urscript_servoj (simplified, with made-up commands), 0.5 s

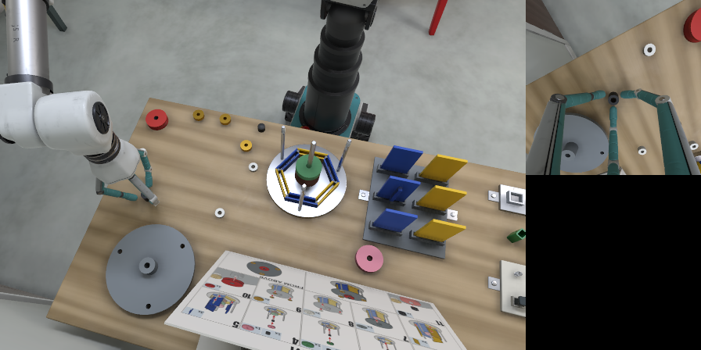R joints 107 47 -120 78 -77 72 76, 618 -286 24, 0 0 -100, -64 76 0, 32, tips 0 -25 199, 19 11 199, -18 10 200. Torso joints 290. Camera 782 75 738, -37 -17 -91, -35 94 -3
servoj([1.8712, 0.8204, -2.0914, 1.3555, -1.3431, 1.2528, 1.3312])
rq_move(208)
set_thumb([0.000, -0.025, 0.199])
set_index([0.019, 0.011, 0.199])
set_middle([-0.018, 0.010, 0.200])
set_torso([0.290])

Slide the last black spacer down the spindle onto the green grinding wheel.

servoj([1.8582, 0.8191, -2.0921, 1.3537, -1.3484, 1.2397, 1.3318])
rq_move(235)
set_thumb([0.000, -0.016, 0.199])
set_index([0.011, 0.007, 0.200])
set_middle([-0.008, 0.004, 0.200])
